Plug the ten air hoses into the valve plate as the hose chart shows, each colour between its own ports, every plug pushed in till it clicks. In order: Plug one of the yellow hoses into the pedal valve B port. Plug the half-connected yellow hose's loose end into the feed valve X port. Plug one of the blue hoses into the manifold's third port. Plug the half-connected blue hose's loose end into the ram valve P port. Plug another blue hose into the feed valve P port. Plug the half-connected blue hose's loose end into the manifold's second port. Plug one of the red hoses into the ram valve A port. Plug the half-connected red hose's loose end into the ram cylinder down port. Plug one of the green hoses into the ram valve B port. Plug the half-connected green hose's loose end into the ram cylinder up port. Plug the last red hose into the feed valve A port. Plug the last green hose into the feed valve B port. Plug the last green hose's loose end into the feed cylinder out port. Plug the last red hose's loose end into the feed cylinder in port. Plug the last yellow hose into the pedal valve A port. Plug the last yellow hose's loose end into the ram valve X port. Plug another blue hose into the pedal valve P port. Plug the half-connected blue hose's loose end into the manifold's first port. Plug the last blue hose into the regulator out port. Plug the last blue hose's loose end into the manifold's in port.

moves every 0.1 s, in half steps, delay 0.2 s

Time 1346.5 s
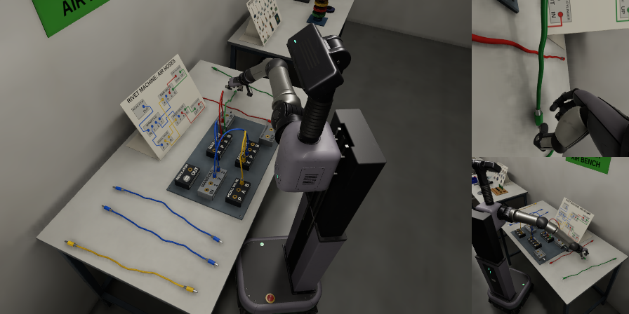C549 R511774609508589546401500517016t514519591i514559591m505537562r492534555e549688532

hold
hold
R499498497
hold
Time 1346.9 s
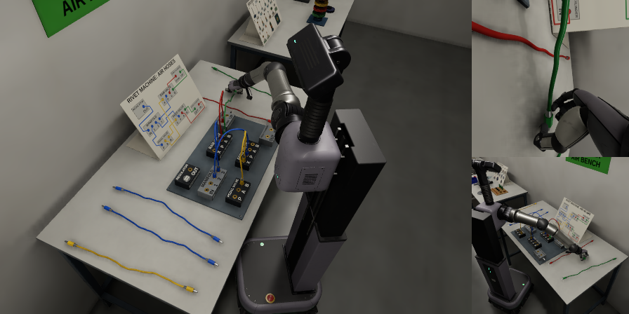C549 R511777609508589546401500517016t514519591i514559591m505537562r492534555e549691532

hold
R499496497t500505500i500495500
R500492496
Ri500495500
Rt500502500i500495500
Rt500502500i500495500
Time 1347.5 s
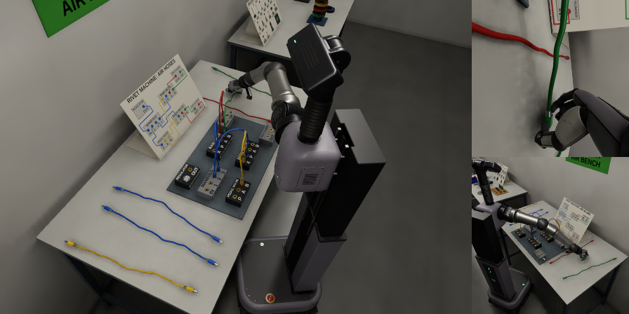C549 R511776609508589546401500517010t514524591i514555592m505537562r492534555e549690532

Rt500502500i500495500
Rt500503500i500495500
Rt500501500
Rt501508495i502491494m500500499r500500499
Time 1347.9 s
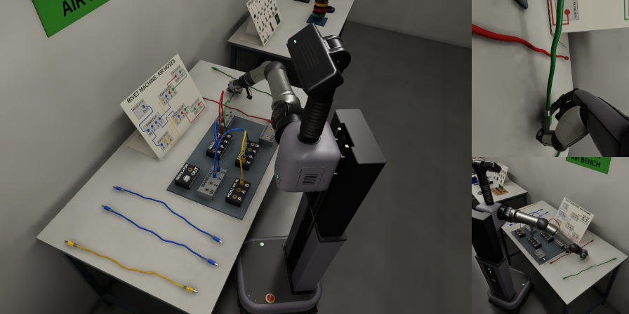C549 R511776609508589546401500517005t514526591i515550592m505537562r492534555e549690532

Rt502517489i504484488m500500497r500500497
Rt503524484i505479483
Ri505480485m500500497r500500498
Rt502521487i504481488m500500497r500500498
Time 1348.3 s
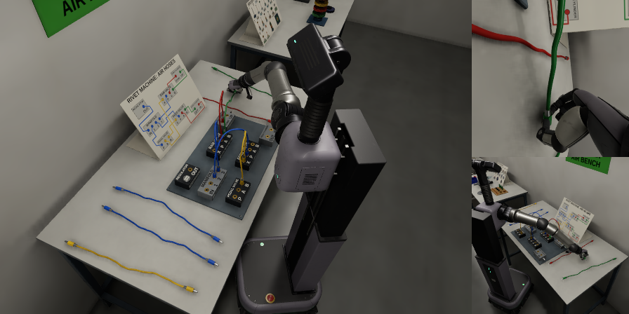C549 R511776609508589546401500517003t515527591i515548591m505537559r492534553e549690532

Rt502517490i503485491r500500498
Rt501513492i502488493m500500498r500500498
Rm500500498r500500498
Ri502487492m500500498r500500498
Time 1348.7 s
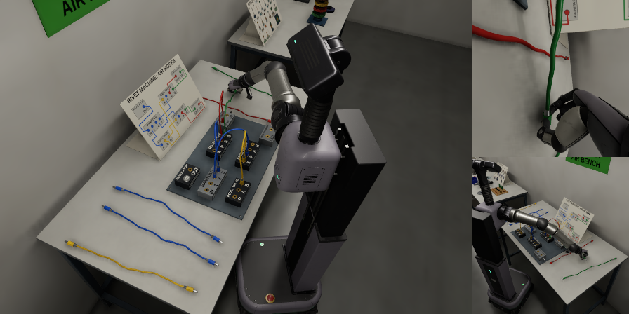C549 R511776609508589546401500517003t515527591i516548592m505537556r492534550e549690532

hold
Rm500501498r500501498
hold
hold
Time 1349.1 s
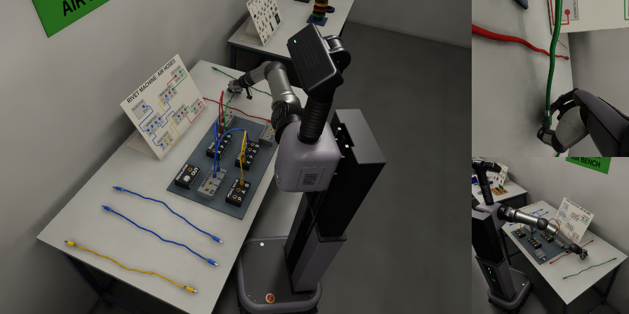C549 R511776609508589546401500517003t514527590i515548592m505537554r492534548e549690532

R499482497
R501462498r500501499
R515434497501500503500
R538412499500502507500e533424496
R568404495497502512500e544416491
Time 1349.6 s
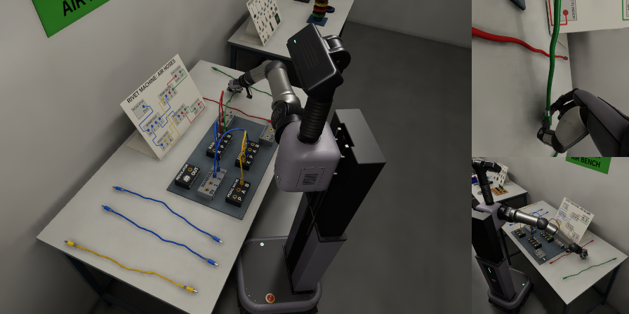C549 R511772609508589546401500517004t514527590i515548592m505538553r492536547e551686532

R592410493496502519500e553426489
R608424486490502524500t502514492e560440484
R614436479487504530500t502517490i503485490e560454484
R604446464483504534500t503520488i504482488e558462483
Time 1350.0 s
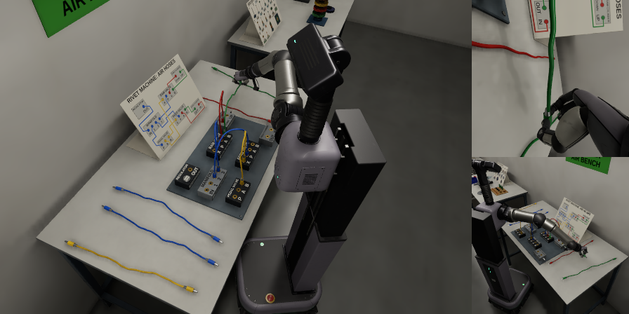C549 R522758608502589545402493518004t515527590i515548592m505538553r492536546e560672530

R588454447478506538500t503522486i504480485e555466481
R559466435469506537500t504524484i505478483
R530476429460508537500t504526481i506477480
R498484427452508535500t504527480i506477479
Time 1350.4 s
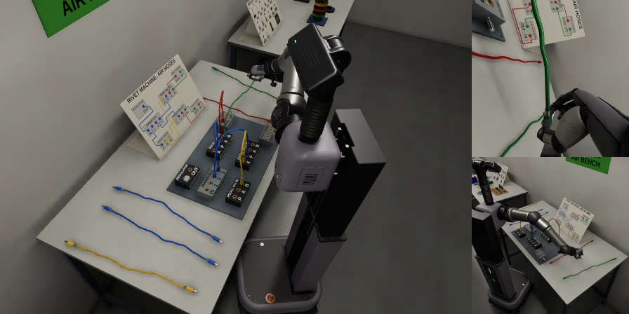C549 R539749600482593534406474523003t515527591i516548592m505538553r492536546e569666527

R478490427449510533500
R461496424448510530500
R452498423450510526500
R441498422451512525500e492488498
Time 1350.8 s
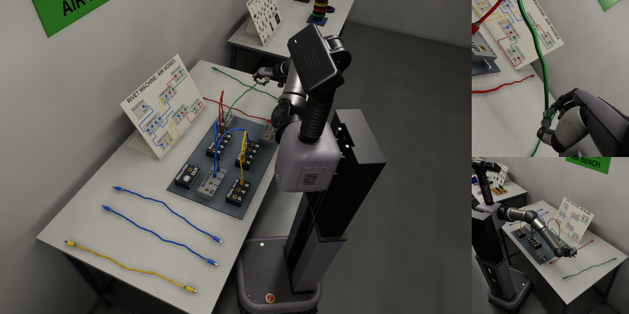C549 R537747588465593509414465537003t515527591i515548592m505538553r492536546e572663525

R435498425452512523500
R430500425453514521500
R427500427453514521500
R424500428452516518500
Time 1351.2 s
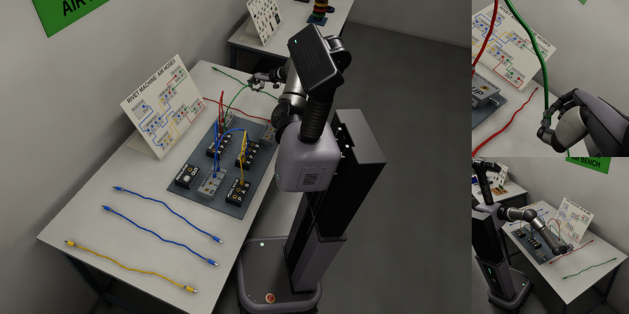C549 R528747576454588489421465551003t516527591i515548592m505538553r492536546e571661524

R421500429452516518500e493498500
R423500430453518517500t503525481i506478482r500501500e492500502
R424502432452518516500t502523484i505480485
R432502442450522515500t501520486i504482487m500500499
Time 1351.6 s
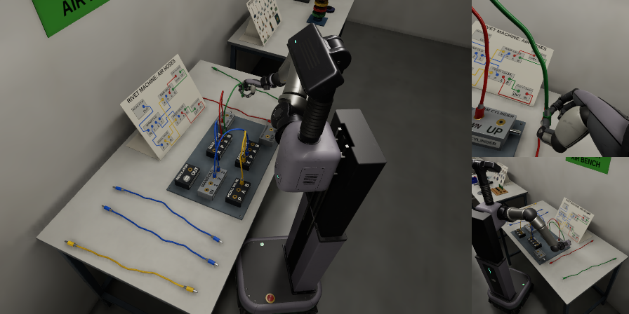C549 R515747564443577471430473567003t516527591i515548592m505538553r492536546e571660524

R444502453446524513500t500516490i503486491r500500499
R464506470450528510500t500514491i502488492
R482512483459530506500t501514492r499500500
R493524492476526502500t501513492r500500501e496516507
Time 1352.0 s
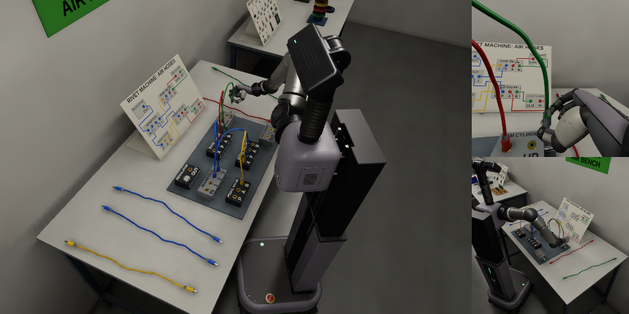C549 R503747554431559458443492582003t515527591i516548592m505538552r492537546e571661525

R499536495491516499500
R499534497
hold
R498508499
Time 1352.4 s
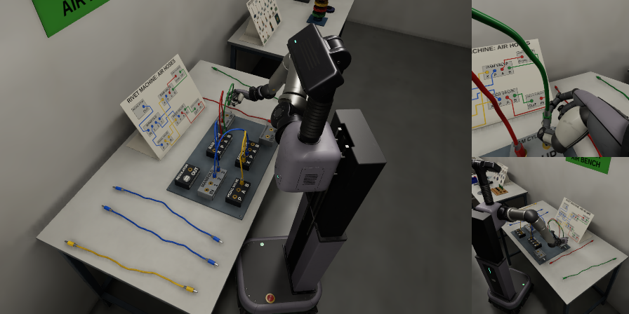C549 R503752553426554460453501588003t514527590i518548592m505538552r492537547e570664526

hold
hold
R495504493505502491500
R489512487508502482500t503513493i500488492m500500501
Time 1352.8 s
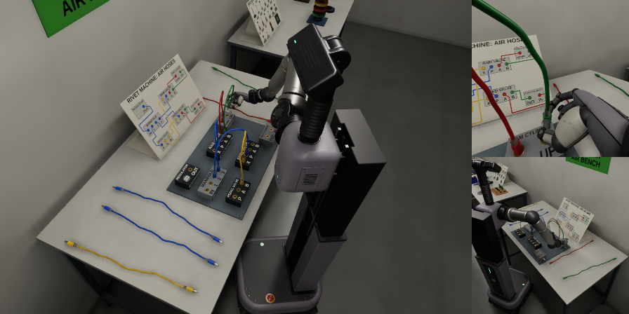C549 R503753553426554460453500588003t514527590i518548592m505538552r492537547e569665526

R487520483510500476500
R487524483510500476500
R491524488507500483500
R493520492
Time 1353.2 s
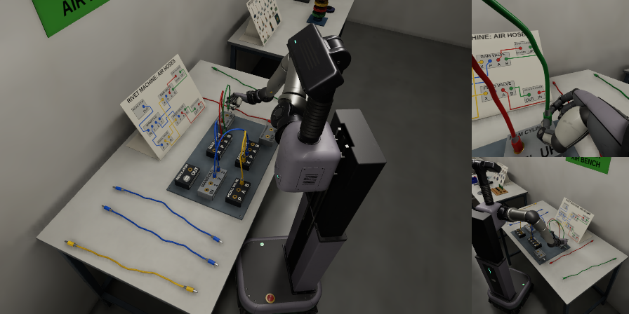C549 R501756552431563463454501589004t516527591i515548592m505538553r492537547e570664526

R498514496502500497500
R498510499
R498508499
R498506499
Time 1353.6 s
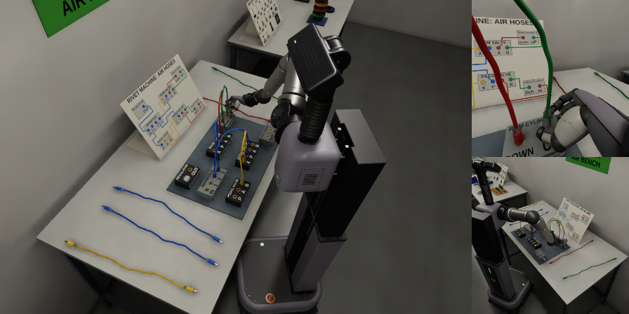C549 R501760551435567465454502589004t516527591i515548592m505538553r492537547e569666527

R499504497
R500504496
R500504496
R498504496
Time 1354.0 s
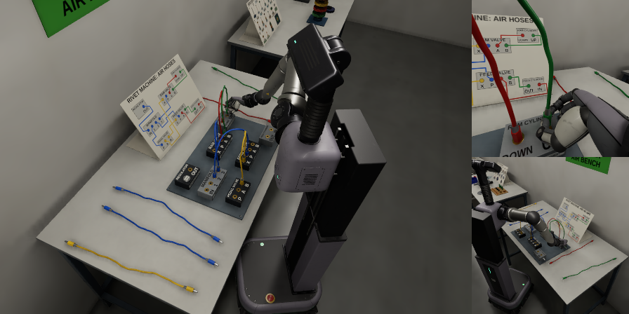C549 R501761551435567465454502589004t516527591i515548592m505538553r492537547e568667527

R497504498t500515492i503487492
Rt500518490i503485490
Rt501520488i504482488
Rt501523485i504480485
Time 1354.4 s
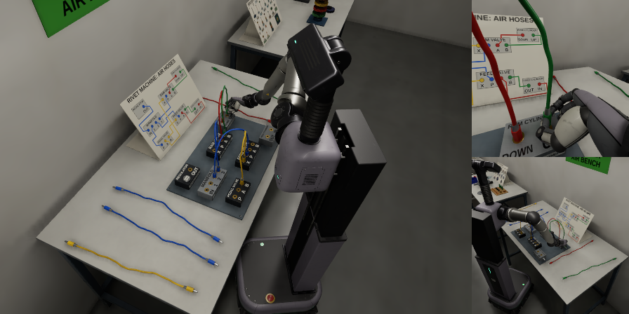C549 R501761551435567465454501589004t517527590i515548591m505538553r492537547e568667527

R497504498t502525483i505479482
Rt502527481i506477480
R497502498
R498496496t502527480
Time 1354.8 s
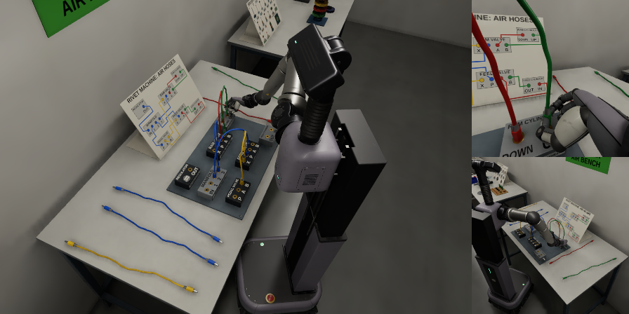C549 R500761551435567465454501589003t517527591i516548592m505538553r492537547e568667527

R498494496
R499494497
Rt501524483i505479483m500500499
Rt500520487i504482487m500500498r500501499
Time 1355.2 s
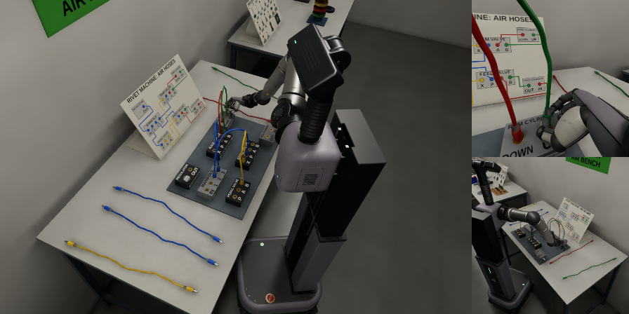C549 R500761551435567465454502589003t517527591i515548592m505538553r492537547e568667527

Rt499515491i503486491
R497500501t499513492i502488492r500500499
R494500503m500500501
R491500504
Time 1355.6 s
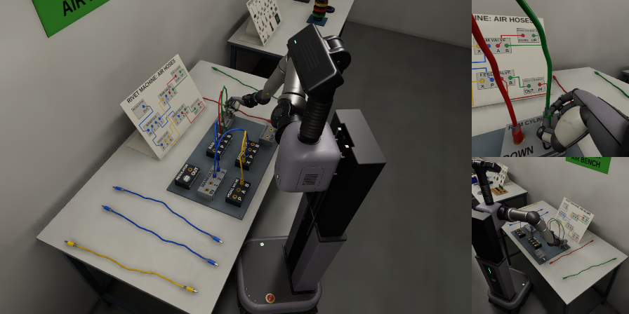C549 R500760551435567465454502589003t516527591i516548592m505538551r492537546e569666527

R492500502
R495500501
R498500499r500500501
R503500495
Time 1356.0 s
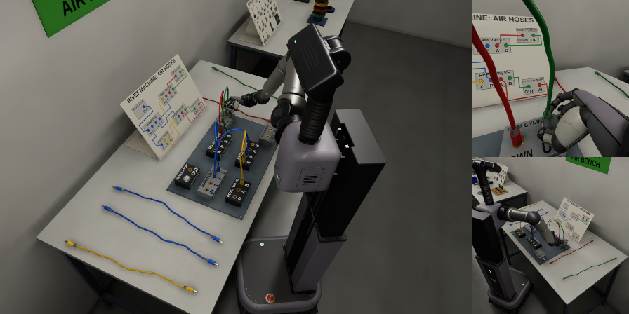C549 R499761552435567465454502589003t514527590i518548592m505538552r492537546e568667527

R507500492
R508500491
hold
R503500495
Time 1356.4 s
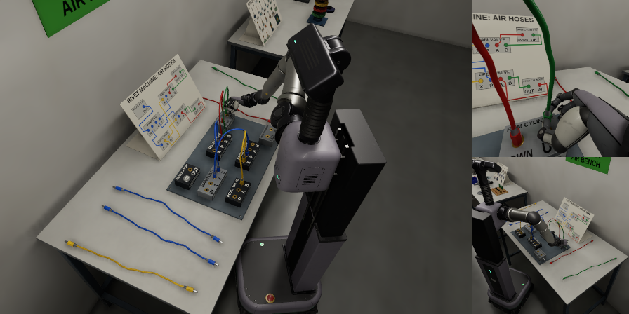C549 R500761551435567465454502589003t514527590i518548592m505538552r492537546e568667527

R499502497t502513494e489502503
R496502500
R492502502
R491502504t503516492i501485490
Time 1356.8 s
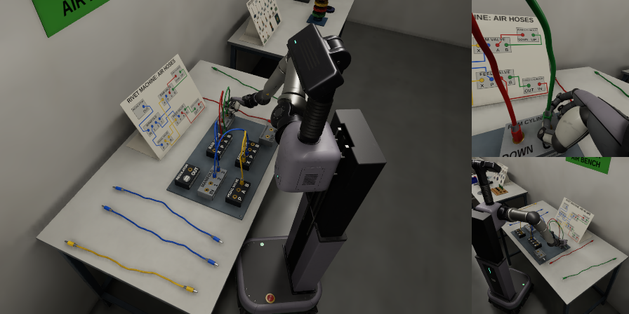C549 R500761551435567465454501589003t515527590i518548592m505538552r492537546e568667527

R491504504t503519489i501483487
R495504501t503521487i503481485
R497506498t503524484i504479483
R498506496t503526482i505478481
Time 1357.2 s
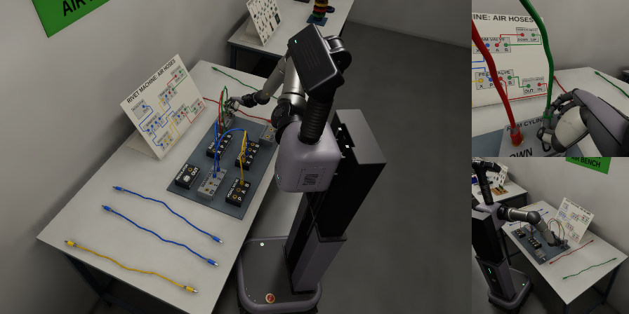C549 R500761552435567465454501589004t516527590i516548592m505538552r492537546e567667528

R499506495t503527481i506477480
hold
R498506496t503527480
hold
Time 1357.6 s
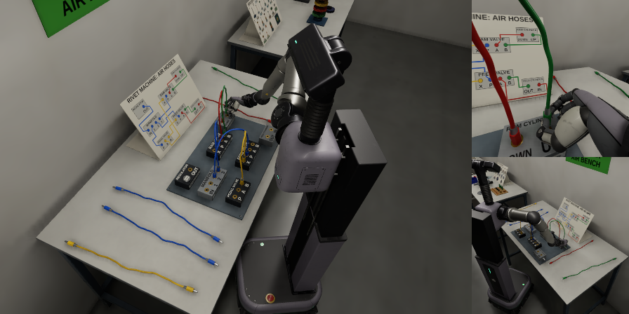C549 R500761552435567465454501589003t516527591i515548592m505538552r492537546e567667528

hold
hold
R500508493503500502500
R502514492505500503500
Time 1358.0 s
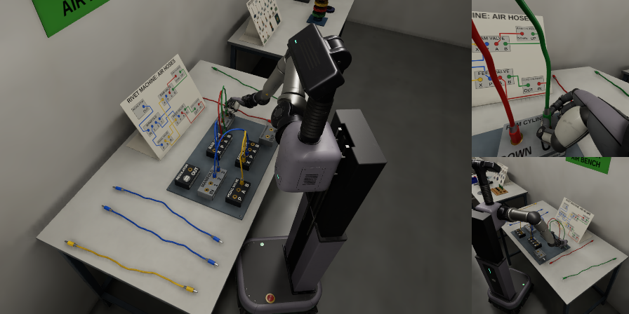C549 R500762552435567465454502589003t516527591i515548592m505538552r492537546e567667528

R503516490
R502512492
hold
hold
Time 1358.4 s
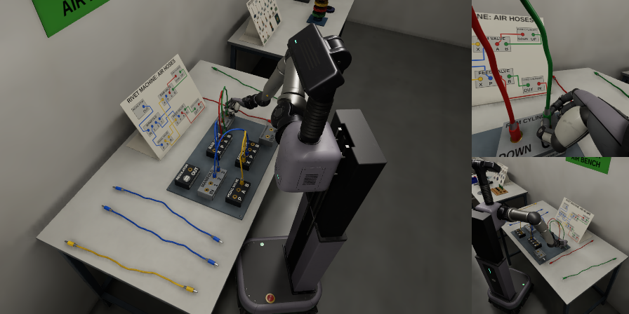C549 R501763551434567467454499589003t516527591i515548592m505538552r492537546e567669528

hold
R501514491500514500500
R503522488500530500500
R503524488498542499500
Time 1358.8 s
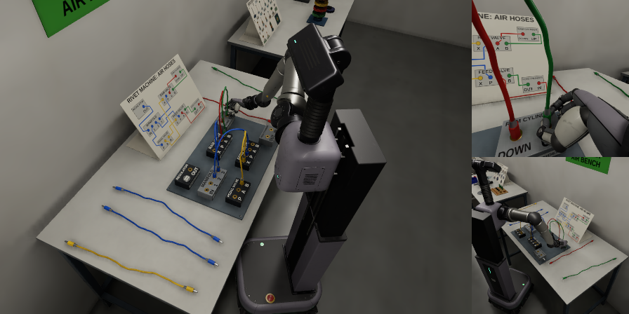C549 R501763551433567468455498589003t516527591i515548592m505538552r492537546e567669528

R503522488498548496500
R500518488498548496500
R500518488498544496500
R501518491498518496500
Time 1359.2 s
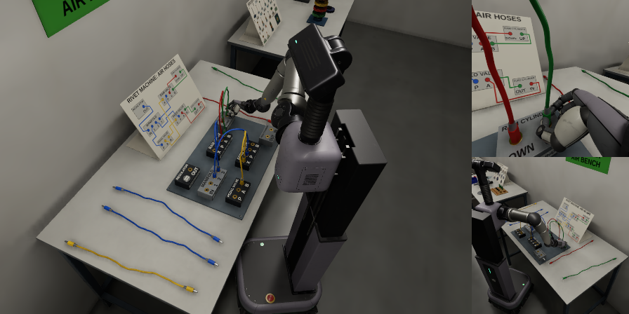C549 R501764551427566483476497597003t518528591i515548592m505538552r492537546e566670528

R500516493497488498500
R499510495498464499500
R499510495498456499500
R499510495499466497500
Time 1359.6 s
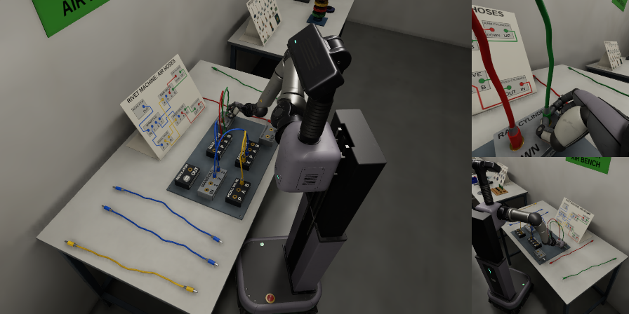C549 R501765551426567489484498599003t518528591i515548591m505538552r492537546e566670529

hold
hold
hold
hold
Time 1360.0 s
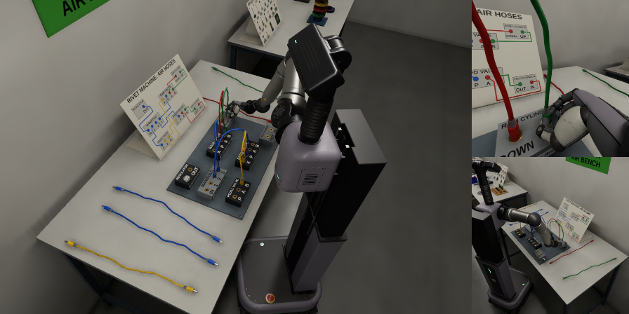C549 R501765551429567477467497594003t518528591i515548591m505538552r492537546e567671529

R500514493498484499500
R499518495498472499500e485512505
R499518495497474498500
R500518493498484496500
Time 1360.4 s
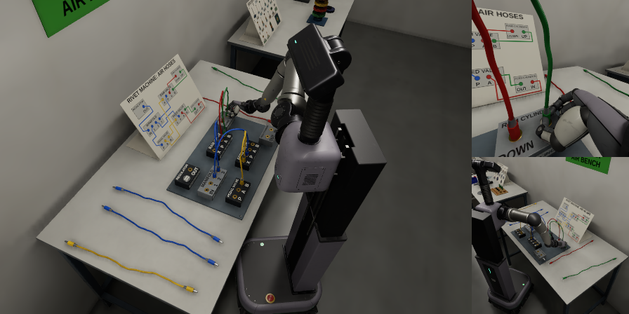C549 R501765551430567475463497593003t518528591i515548591m505538552r492537546e567671529

R500518493
hold
hold
R500508496498500499500t500521486i505481486
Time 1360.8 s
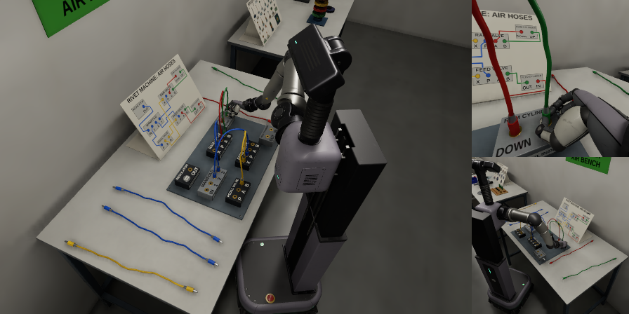C549 R501766551433567469455497589003t519527591i515548591m505538552r492537546e566671529

R499500497500500500500t499508496i501492496
R499498497t500499500i500501500
R503496499t500498500i500502500
R516494505t500497500i500503500
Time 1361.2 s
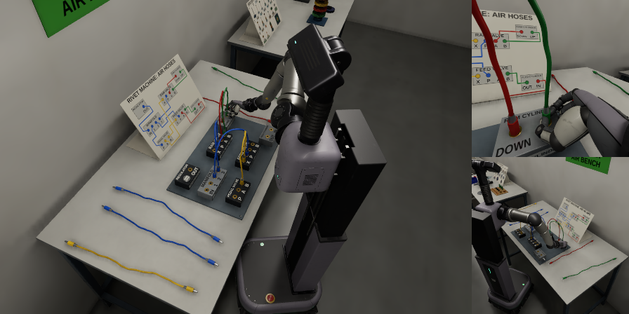C549 R501765551433567469456497590004t519527591i515548591m505538552r492537546e566671529

R530490515t500496500i500504500
R546490536t498493500i499509500m500499504r500499504
R556492555t496495500m500499505
R555494564t496498500m500500505r500499504
